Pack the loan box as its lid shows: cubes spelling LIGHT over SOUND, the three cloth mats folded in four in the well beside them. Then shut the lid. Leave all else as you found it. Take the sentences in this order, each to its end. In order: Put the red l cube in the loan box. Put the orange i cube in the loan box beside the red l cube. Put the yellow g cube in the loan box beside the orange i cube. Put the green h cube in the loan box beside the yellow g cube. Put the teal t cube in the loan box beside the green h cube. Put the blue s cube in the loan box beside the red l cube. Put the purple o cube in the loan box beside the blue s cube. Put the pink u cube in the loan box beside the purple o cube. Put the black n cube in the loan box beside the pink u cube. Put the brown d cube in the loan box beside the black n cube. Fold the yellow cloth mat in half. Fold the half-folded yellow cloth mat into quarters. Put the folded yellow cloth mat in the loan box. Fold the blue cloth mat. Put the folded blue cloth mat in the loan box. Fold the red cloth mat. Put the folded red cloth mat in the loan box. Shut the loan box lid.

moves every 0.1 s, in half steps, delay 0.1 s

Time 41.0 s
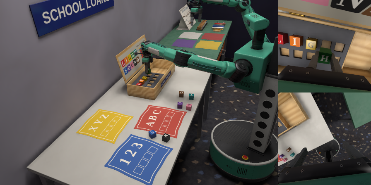C531 R609631744500600500568500573110e700598738 L501706679500600501541499591034e559649605

L474498422500492500500 B498489477
L475496424500492500500 B498489478
L474498430500492500500 B497490480
L478496435500492500500 B498491481
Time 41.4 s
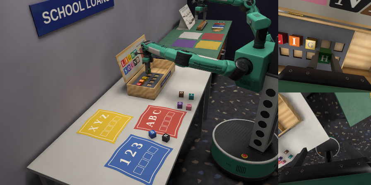C531 R621631753500600500573500568110e710598741 L501706679500600500541500591034e561650606

L481496441500492502500 B498492483
L484498452499494502500 B498493486
L489498464498496500500e500514482 B499495489
L493496473e498512490 B500496492
